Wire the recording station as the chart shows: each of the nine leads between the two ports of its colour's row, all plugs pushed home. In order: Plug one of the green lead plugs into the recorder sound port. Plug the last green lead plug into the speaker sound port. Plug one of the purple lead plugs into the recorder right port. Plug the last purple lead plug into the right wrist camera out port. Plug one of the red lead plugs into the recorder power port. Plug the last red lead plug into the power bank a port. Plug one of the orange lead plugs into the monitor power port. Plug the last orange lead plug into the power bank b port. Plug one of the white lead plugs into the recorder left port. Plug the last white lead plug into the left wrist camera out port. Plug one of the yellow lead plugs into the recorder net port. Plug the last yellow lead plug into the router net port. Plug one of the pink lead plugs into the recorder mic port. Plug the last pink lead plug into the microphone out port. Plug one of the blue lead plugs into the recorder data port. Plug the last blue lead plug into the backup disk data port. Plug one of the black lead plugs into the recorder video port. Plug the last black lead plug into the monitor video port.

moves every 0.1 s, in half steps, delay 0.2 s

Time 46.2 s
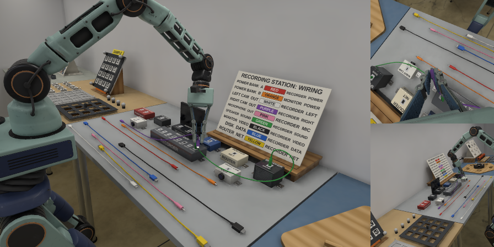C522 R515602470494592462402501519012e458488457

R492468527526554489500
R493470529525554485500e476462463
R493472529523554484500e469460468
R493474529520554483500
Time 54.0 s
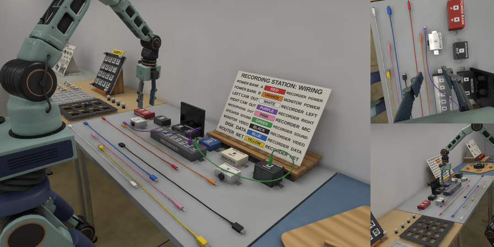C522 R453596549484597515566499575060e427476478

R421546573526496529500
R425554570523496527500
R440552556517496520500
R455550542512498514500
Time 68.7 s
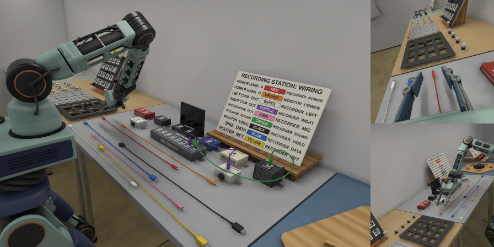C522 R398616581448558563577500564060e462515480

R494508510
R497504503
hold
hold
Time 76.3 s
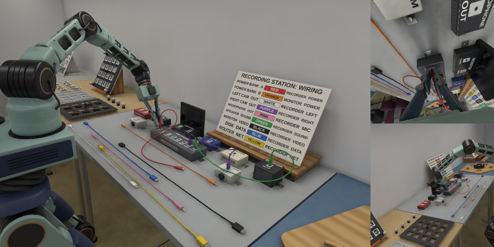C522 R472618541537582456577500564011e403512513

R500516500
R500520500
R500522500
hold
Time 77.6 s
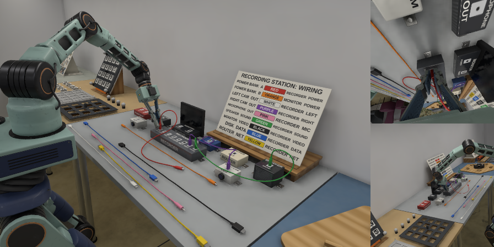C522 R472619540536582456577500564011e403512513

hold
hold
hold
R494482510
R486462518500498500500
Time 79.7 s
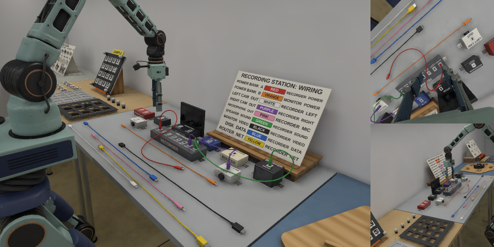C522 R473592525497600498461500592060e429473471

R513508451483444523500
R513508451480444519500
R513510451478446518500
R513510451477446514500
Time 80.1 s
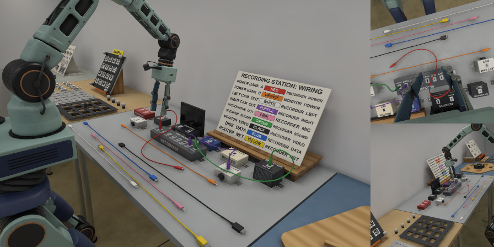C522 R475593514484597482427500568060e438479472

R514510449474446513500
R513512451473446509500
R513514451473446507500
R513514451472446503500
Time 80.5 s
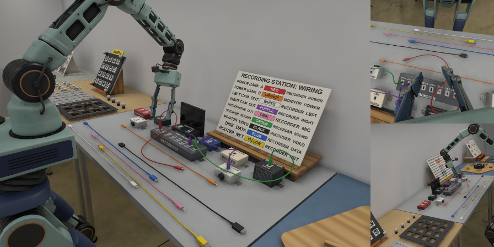C522 R478595503486590459405500532060e441485477

R516518449471446501500
R516522449471446499500
R516524449472446495500
R516528449473446490500
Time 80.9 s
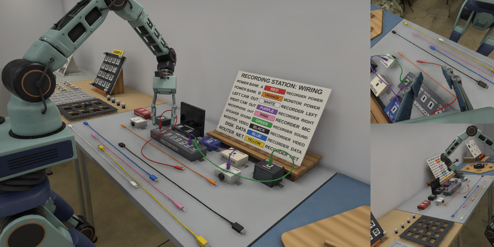C522 R482599492505579439400500491060e438487482

R516536451474446488500
R518544450476448487500
R514546457483460490500
R510546465490472492500
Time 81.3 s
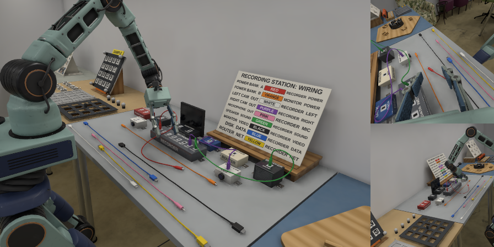C522 R486606481537564433412500452060e432489489

R506542476497486495500
R504534483
R502522491
R501512496
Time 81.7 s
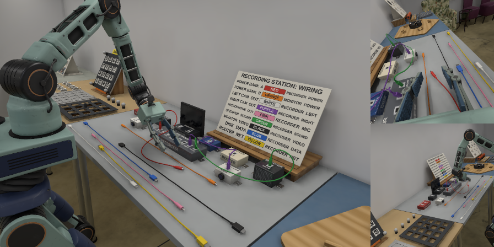C522 R488616474552557436422500437060e431495494

R500506498
hold
hold
hold
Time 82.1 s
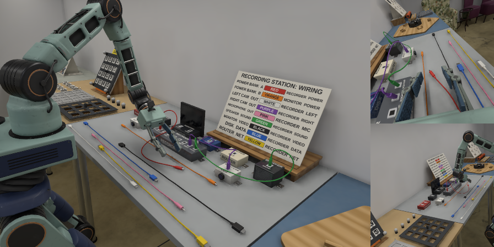C522 R488618473552557436422500437060e432496495

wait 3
R501498498500492500500
R503494495500484500500
R506492490500472500500
R507494488500464498500
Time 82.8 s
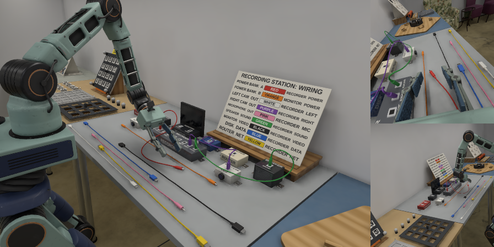C522 R488617472555557440426500433060e430494495

R507498488500458498500e476486502
R505502488498460500500
R504506491500472500500
R501506496500482500500
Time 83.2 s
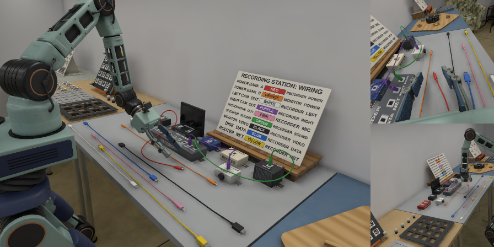C522 R490617469570557458448500414060e425491495

hold
R501500498500496500500
R502500500
hold
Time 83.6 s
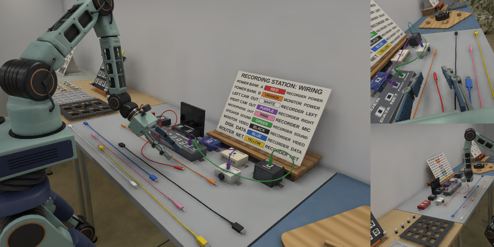C522 R490618468574557464456500410060e424491495

hold
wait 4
R503510497500500500460
R509522494500502500460
R512530491500502500460
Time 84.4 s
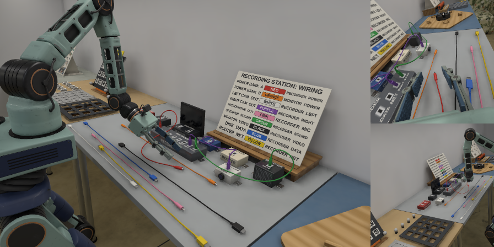C522 R490618468574557464456500410060e425492496

R513534493500500500468
R509536494500500500500
R509536494
R505526497
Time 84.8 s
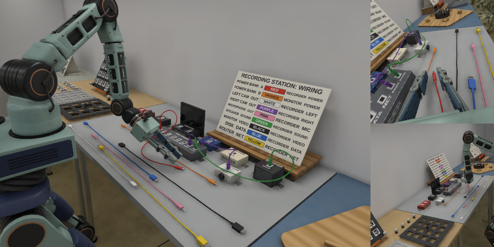C522 R492625466573557463455500411018e429500499

R504518499
R500510500
R500506500
hold
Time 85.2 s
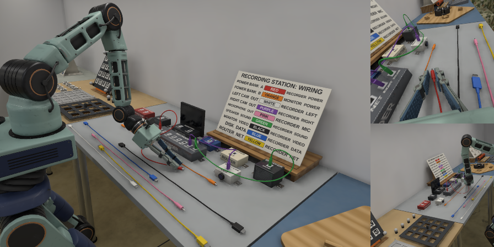C522 R494630466573557463455500411018e431504501

hold
R500500500500500500491
R500500500500500500491
R500500500500500500484
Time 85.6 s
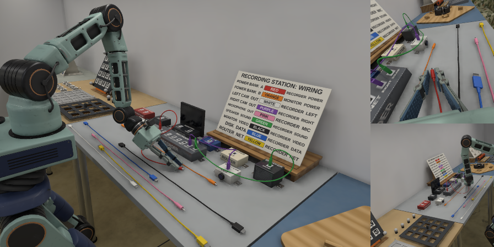C522 R494631466573557463455500411016e431505501

hold
hold
hold
hold
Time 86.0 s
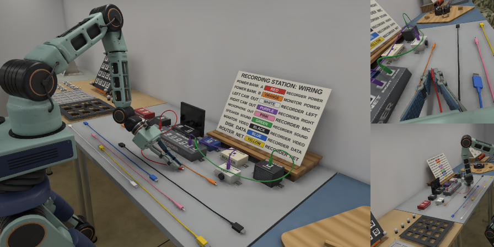C522 R494631466573557463455500411011e431505501

hold
R498480500
R497458505500502502500
R495436520504502507500
R490422535505504511500
R481418556508506516500
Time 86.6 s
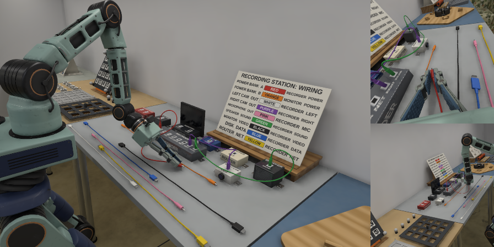C522 R493625467572558463455500411011e428495496

R473422575511508520500
R470434588512508522500
R470446594513508526500
R468456601515510527500
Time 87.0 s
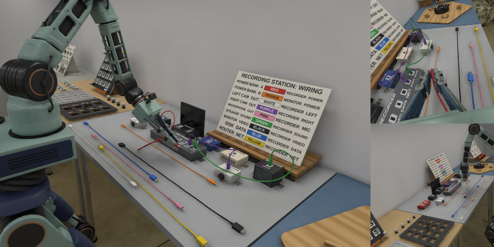C522 R488607481563570466451501413011e421476480

R466462603517510527500
R467468605517508527500
R465472608519508528500
R465476608520510530500
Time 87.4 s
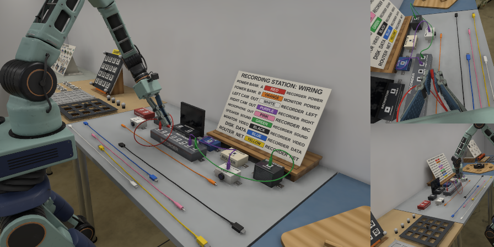C522 R481597503546584471446500416011e423471474

R466478610522510530500
R466482612522508530500
R466484610524508529500
R464486610524510529500
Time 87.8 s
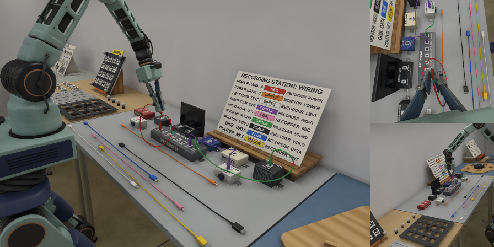C522 R473591527525595481440500420011e428475475

R464488610523510527500
R466488612525510527500
R468490609525510527500
R466490612525510527500
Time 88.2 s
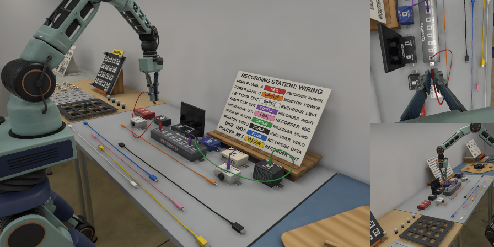C522 R465588551504600496435500424011e435482480

R466492612525510525500
R464494612526510522500
R465496614526510522500
R464502612524508521500
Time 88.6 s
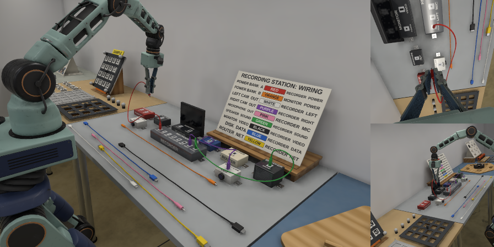C522 R457585576485598515430500429011e440493487

R465510614524508521500
R468526609523508519500
R472548596520508516500
R482582560518508514500
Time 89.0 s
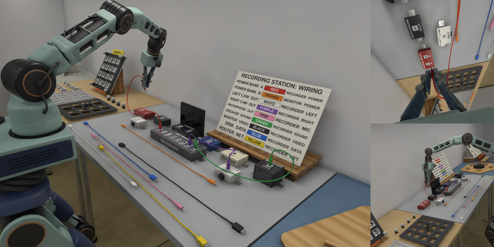C522 R448585600471590532426500433011e442510497

R495606522517508512500
R502602501
R501582498
R498562499
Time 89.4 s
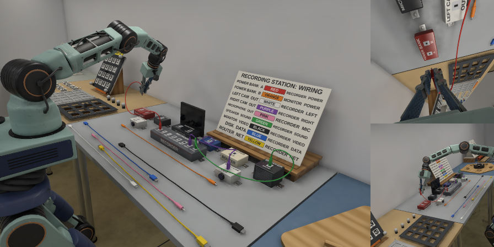C522 R445602611464582544423500437011e446522499

R500544498
R501526498500500500500
R500514500
R500506500
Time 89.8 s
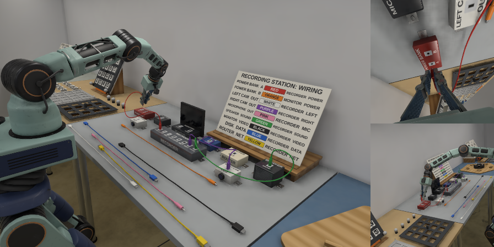C522 R445614611464582544423500437011e447528500

hold
hold
hold
hold
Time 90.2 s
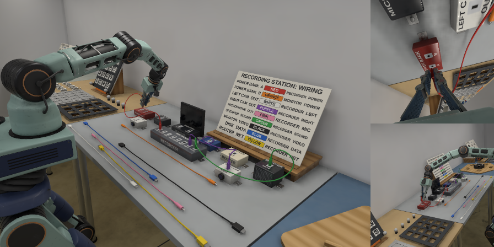C522 R445615611464582544423500437011e447528500

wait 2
R494502501
R489502505
hold
R498500500
R502502500
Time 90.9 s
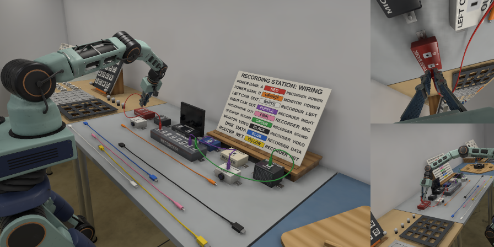C522 R444616611464582544423500437011e446528501

R500506500
R500510500
R500510500
R500508500
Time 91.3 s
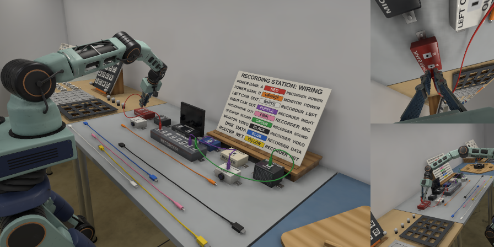C522 R444617611464582544423500437011e446529501

R500510500
R500512500
R500514500
hold
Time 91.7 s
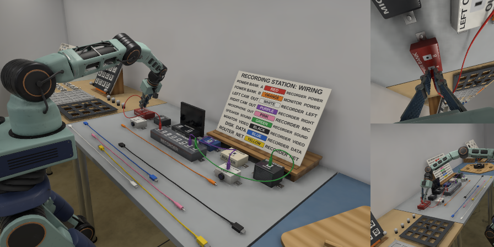C522 R444619611464582545423500437011e446530501

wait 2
R500512500
R500518500
R500520500
R500522500
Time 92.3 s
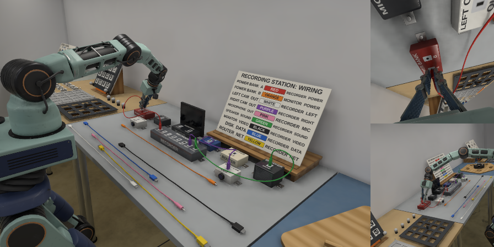C522 R444619611464582545423500437011e446531501

R500522500
hold
R500506498
R500498498
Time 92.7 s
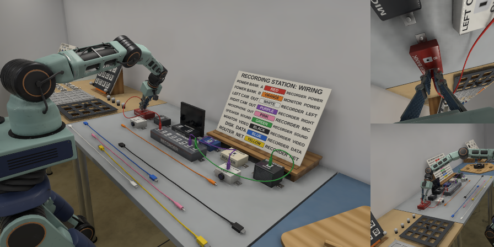C522 R444621611463581545423500437010e446532501

R500496498
R500496498498500500500
hold
hold
